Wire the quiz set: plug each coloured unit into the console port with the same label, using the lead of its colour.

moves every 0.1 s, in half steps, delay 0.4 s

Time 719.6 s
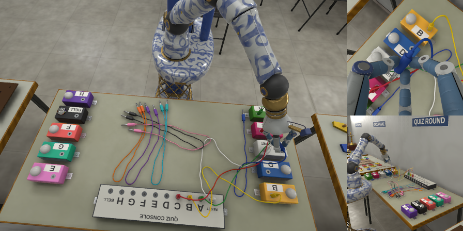C561 R597662308538582457408533480015t500482646i513508645m488507645e535576398

R502532498460494501500t500519490i488487491e524514498
R500540500460494501500
R502546500460492501500
R502548498460492501500
R500548496460490499500i489486492
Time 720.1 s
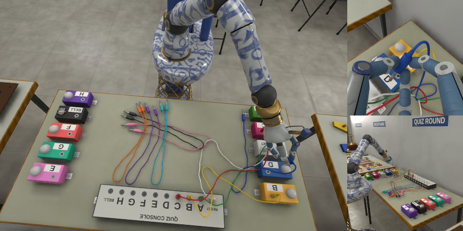C561 R601664298544560433410524463015t500482646i513508645m488507646e536579395

R502550496462486497500
R500548496468486498500t500518491i483490489m519489487
R500542496476488498500
R500530498486494498500
R500518498492498498500
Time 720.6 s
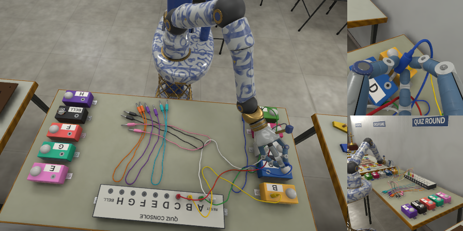C561 R601675297549534420414508450015t500482646i513507645m488507646e544589390

R500508500
hold
hold
hold
R498504500
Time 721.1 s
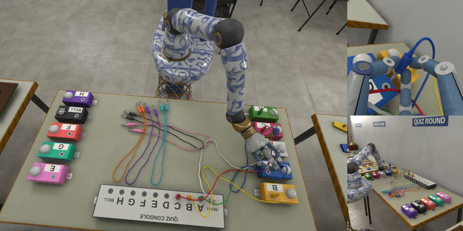C561 R602684296556518419418499443015t500482646i512508644m489508645e546602383

R498512498
R498522498
R498526498
R498524500
R500520502
R500516502e508512500
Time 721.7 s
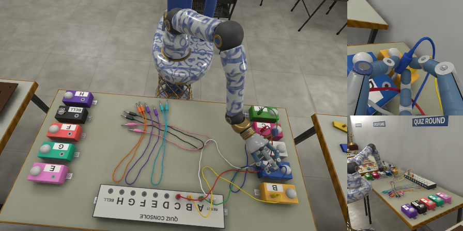C561 R602686296556518419418499443015t500482646i512508644m489508645e546604383

R500516500
R500512500
R500508500
hold
hold
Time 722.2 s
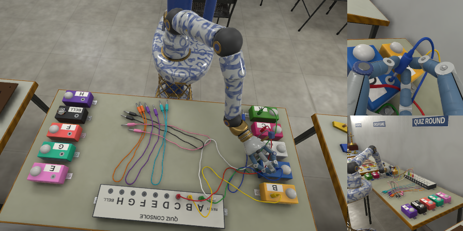C561 R601691296556518419418499443015t500483646i512508644m489508645e547608381

hold
R498500502502500502500t500524487i477486483m525484481
R496500504504500504500t500525486i476485482m526484480
R494500506510500508500m526483479
R496500508516500512500i476484482m526483479
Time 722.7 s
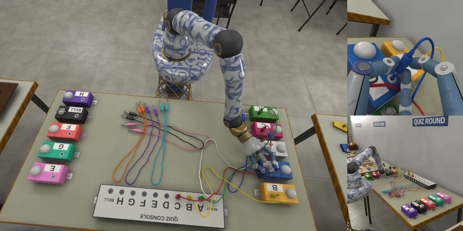C561 R602693296556518419418499443014t500483646i512508644m489508645e547610381

R498502506522500516500
R500504502526498518500t500525485i481484484m519483482
R500508500524498516500
R498512502518500514500
R498514502512500508500
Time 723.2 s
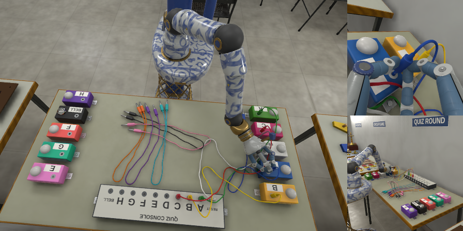C561 R601693297555529422418499443008t500483646i507508642m496508643e547606382

R498512502508500504500
hold
hold
R500500500500500500500
hold
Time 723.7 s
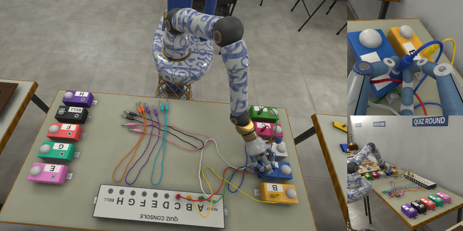C561 R601696296552546428419499442008t500483646i507508642m496508642e545600384

hold
hold
R500500500500500500500
hold
hold
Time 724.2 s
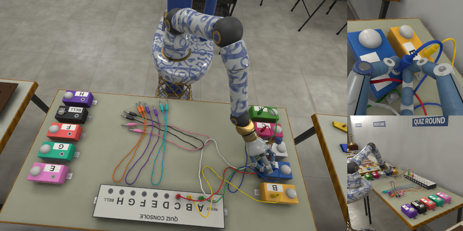C561 R601695296552546428419500442008t500483646i507508642m496508643e545600384

hold
Ri480485484m520485482
R498502502t500522488i483487488m516487486
R496506504502500502500t500511495i495493497m504494496
R496508506502500504500t500498500i508501503m490502503
Rt500494500i512503504m485505504
R498506502t500494500i513503504m485505504
Rt500495500i511503503m490503502
Ri504501501m493501501
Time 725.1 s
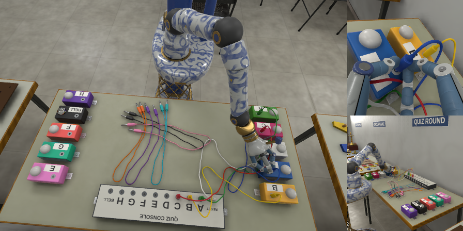C561 R601696296552546428419500442009t500483646i508508643m496508643e545601383

Rt500498500i499500500m494500501
hold
R500498500m494499501
R500490500502500500500t500503499i496498498m501497499
R500480500506500504500t500506498i492496496m506495497
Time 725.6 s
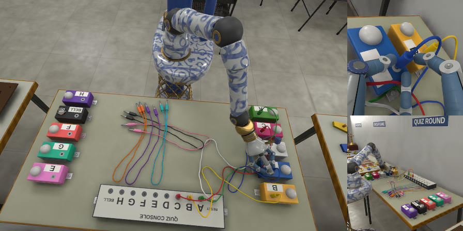C561 R601696297551547428419499442031t500476646i522512647m482512646e545600384

R502468500512502508500t500509497i489494495m511494496
R502456498520502512500
R502458498524500514500t500497502i506503503m494503503
R500466498522500514500t500494503i507503504m493504504
R504480498516500510500i502501503
R510490498508500506500i498499501
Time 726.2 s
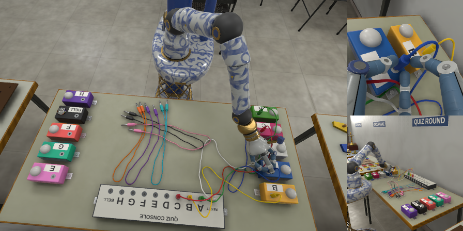C561 R601693297549552430418499442019t500480645i514508644m486508644e544597385

R508498498i496498500
R506502498t500500499i496498500
R502504498i496498500
R502506498i496497500
R502506500i496497500
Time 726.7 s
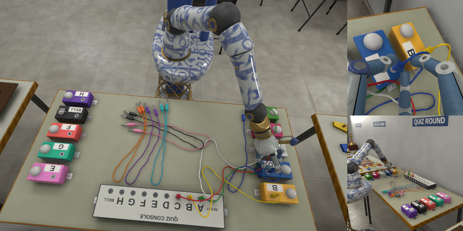C561 R602686296543567439418500442025t500477647i515509646m482510647e540591387

R500506500t500499500i496497500
R500512500i496497500
R500520500i495497500
R500528500i499499499m501500499
R500534500t500506498i491495494m509495496
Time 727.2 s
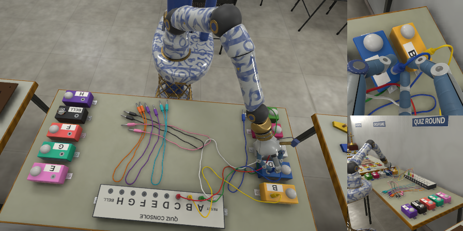C561 R603687296543567439418500442021t500477646i510506647m482510647e541593387

R500536502t500513495i482491487m517490491
R500534502t500517493i474489483m520488488
R502530504t500512494
Rm514489491
Rm513489491
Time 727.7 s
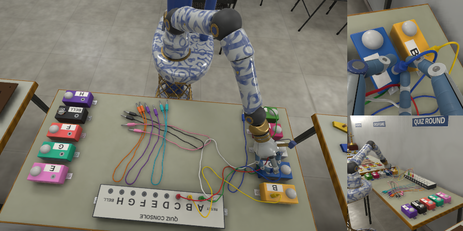C561 R603692296543566439418500442020t500477646i512503648m484510646e542596385

Rt500510495m512489491
Ri475490485
R502512504t500505498i487496494m506495496
R502508504t500499500i499500500m500500501
R502502502i500501500m499500500
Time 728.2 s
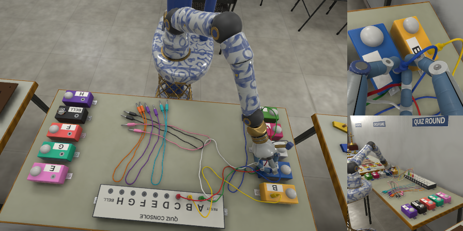C561 R602695296543566438418500443013t500483644i513500647m491509644e543597384

R502492502i499500500
R502482502
R502474502
R500472500t500501500
R500474500t500503500m503498499
R500478500t500504500m503498499
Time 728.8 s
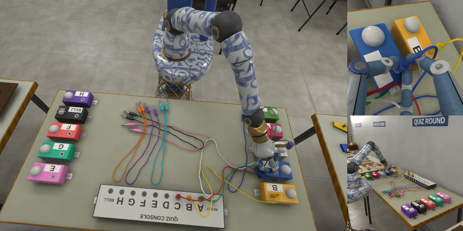C561 R602694296543567439418500442017t500482644i515502647m488511645e543597385

R500484502t500502501i502501500m500499500
Rt500499501i507507499m496500501
R500496500t500496502i508509499m494501502
Ri508509499m494501502
Ri506507500
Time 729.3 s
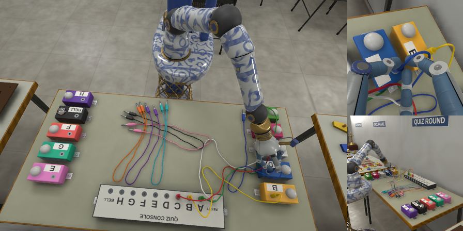C561 R602688296543567439418500442011t500485644i512502647m490509644e541593386

Rt500498501
Ri501502501
Ri498498501
Ri496497500
Ri497497500
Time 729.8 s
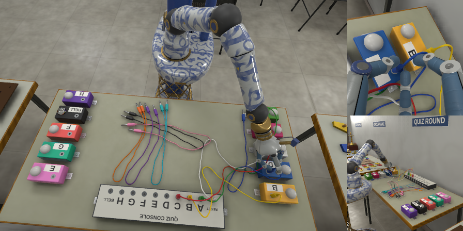C561 R602687296543567439418500442025t500481646i520512646m484510646e541592387

Ri498498500
Rt500502500m501499500
Rt500505500i496497500m503498500
R500502500t500505500
R500504500t500505500i496497500m504498500
R500506500t500505500i495497500m504498500
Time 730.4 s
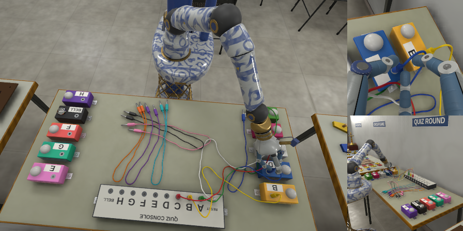C561 R602687296543567439418500442024t500480647i518511647m484510646e541592387

R500506500t500505500m504498500
R500504500t500505500i495497500m504498500
R500504500t500505500i495497500m504498500
R500508500t500505500i495497500m499500500
R500516500t500506499i494497499
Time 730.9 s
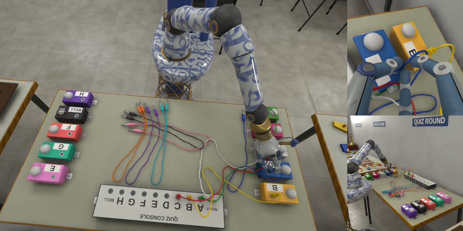C561 R602688296543567439418500442011t500488647i513507647m488507646e541593386

R500526500t500501499i493496499
R500534500t500502499i496497498m500497500
R500540500t500508496i490493493m506492496
R500536500i489494493m505492497
R500536498t500510495i488494492m504491496
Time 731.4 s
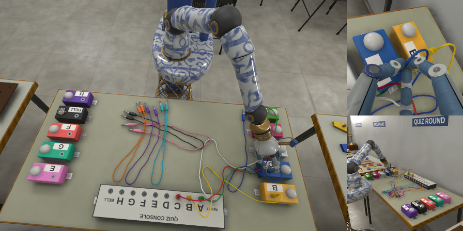C561 R603689296543566439418500442005t500492647i509506648m491509646e542594386

Rt500511495i487493492m504491497
R498534500i486492491m504490496
Rt500512494i485492491m505489496
Rt500513494i484491490m506489496
R498532498m508492495
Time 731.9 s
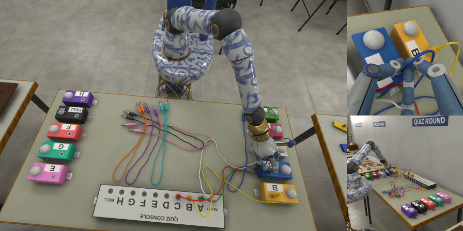C561 R603692296543565438418500442002t500493647i508504647m497509643e543596385

R498528498t500500499i495498496m497498501
R498522498t500470503i522513502m472512506
R496514498t500451501i541524500m458519505
R498498500t500448499i542525500m450524504
R496484502i530518498m464515498
R492484508t500487498m481506498
R484486520t500498500i510506498m492501499
R473480538i509505498m498500500
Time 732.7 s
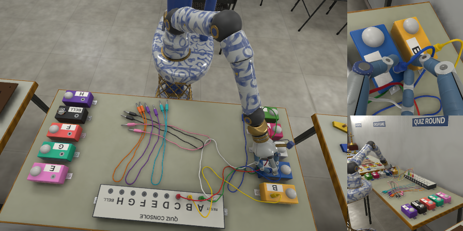C561 R602694296543567439418500442041t500469649i524514649m480517648e542596385

R463474556504502500500
R459472567508504500500i506503499
R463474570514506500500i505503499
R469480564518508500500
R477490554520510500500i499500500
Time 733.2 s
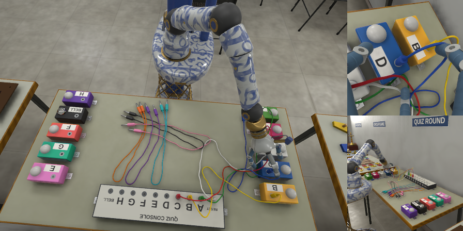C561 R599690301543567439418500442108t500438647i553531647m446531647e540590388

R487496544522512500500i496498501
R493498538522510500500
R496498536522510500500
R494498536524510500500
R494500536524510500500
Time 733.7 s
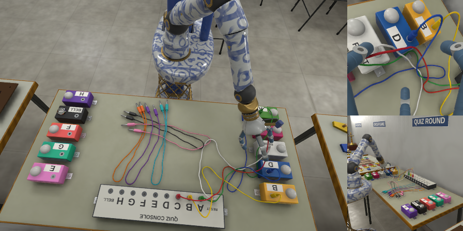C561 R590684317539574445415507448112t500438647i558534646m446531647e535577397

R494500534522510502500
R496500536522508502500e488492504
R496500536522508502500
R492498534520510504500
R496498536520510506500
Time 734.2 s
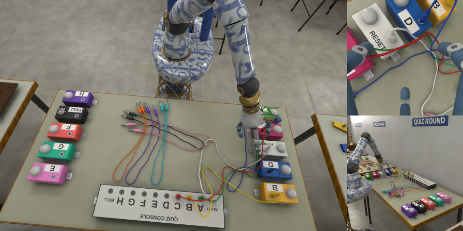C561 R588684327535584457410516459109t500438647i554531647m446531647e532573400

R496498536520512506500t500499499
R496500534518512508500
R496500536516512508500
R498498536516514510500
R496498536516514510500
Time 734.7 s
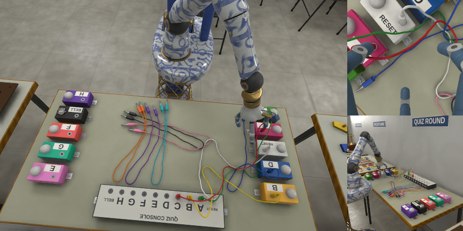C561 R587684337528591471407520470109t500438647i554531647m446531647e532571402

R496498536516514510500
R494500536516514510500
R495504538516514510500t500500501
R496510536516514510500
R495522538516514510500
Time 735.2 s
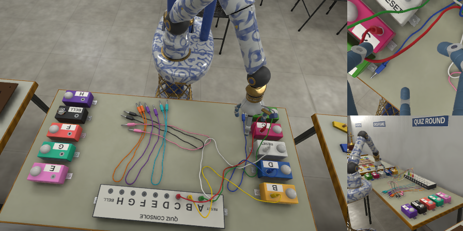C561 R585684347518597482402516485109t500438646i554531647m446531647e535570407

R493536538514514510500
R494548536514514508500t500502500
R496556536516512506500t500503500
R496558532514510504500
R496554526512506504500t500504500
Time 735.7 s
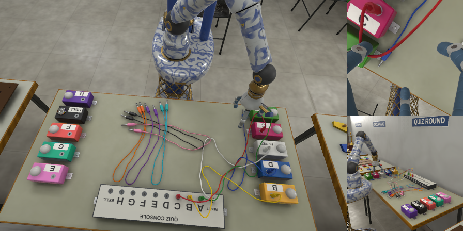C561 R584686356507600494400507501110t500436647i554531647m446531647e540571408

R498540516508502502500
R498526506t500504500
R500512502500500500500t500501500
Rt500499500
R500500500t500498500
